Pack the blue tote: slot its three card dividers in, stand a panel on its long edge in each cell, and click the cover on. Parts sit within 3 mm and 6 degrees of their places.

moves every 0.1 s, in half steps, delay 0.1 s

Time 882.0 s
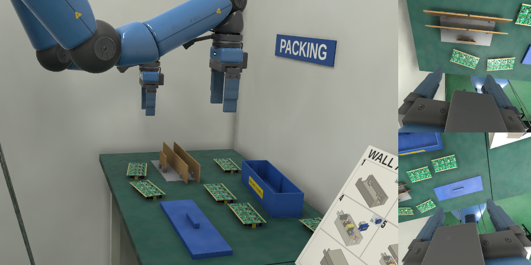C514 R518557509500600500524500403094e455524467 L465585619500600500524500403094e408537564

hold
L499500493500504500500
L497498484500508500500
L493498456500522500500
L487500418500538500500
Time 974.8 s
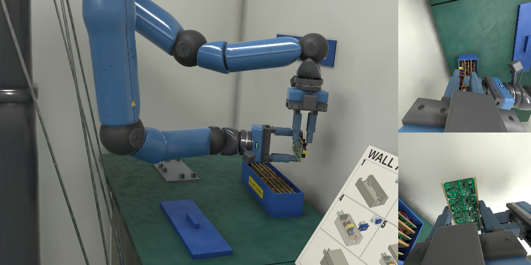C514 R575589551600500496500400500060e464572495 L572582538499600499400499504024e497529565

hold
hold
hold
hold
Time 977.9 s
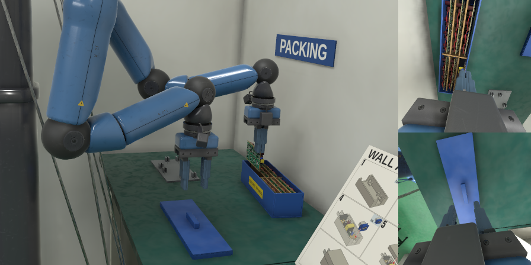C514 R504610517500600499595501531040e439569476 L551602579501600499402501481001e472558586

R500500500
hold
R500500500
R500508500 L498500501
R500520500 L498502501
R501546502 L500506500
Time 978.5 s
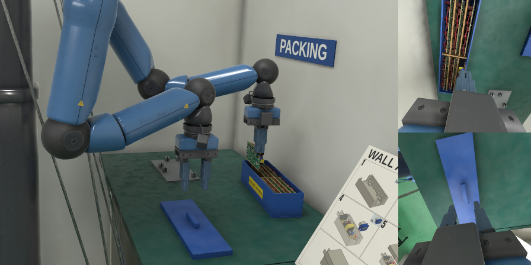C514 R504612517500600499595500531040e438569476 L551602579501600499402501481001e472558586

R500572500 L500512500
R500584500502500499500 L500520500
R500580500 L500526500
R500556500 L500530500500500503500
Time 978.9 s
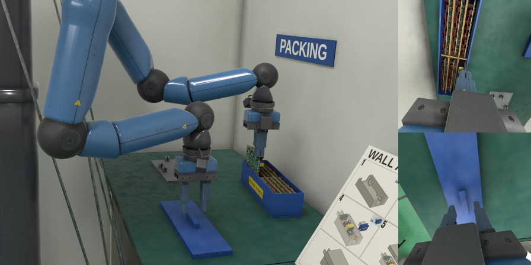C514 R505629517500600500595500531040e437569475 L551607579501600499402501481001e472559586

R500528500 L500534500
R500510500 L503534500500500503500
L503532500500500506500
L503526500498500504500
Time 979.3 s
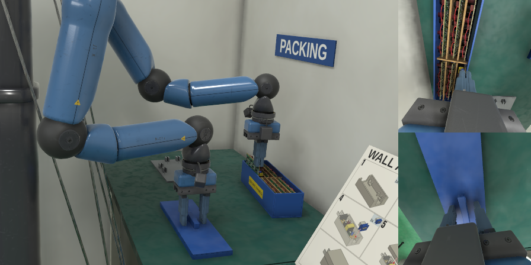C514 R505633517500600500595500531040e437569475 L552614579497600499402497481001e474557586

L501522502498500504500
L501516502
L500510500
L500506500
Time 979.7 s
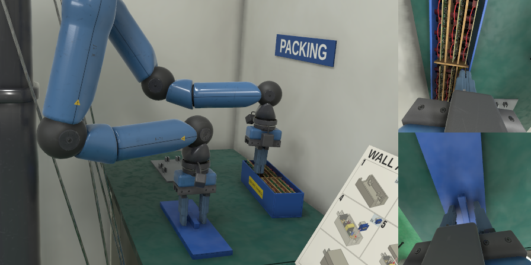C514 R505633517500600500595500531040e437569475 L552618579496600498402495481001e475557587

hold
hold
R500500500500500500460 L500500500500500500510
L500500500500500500508
hold
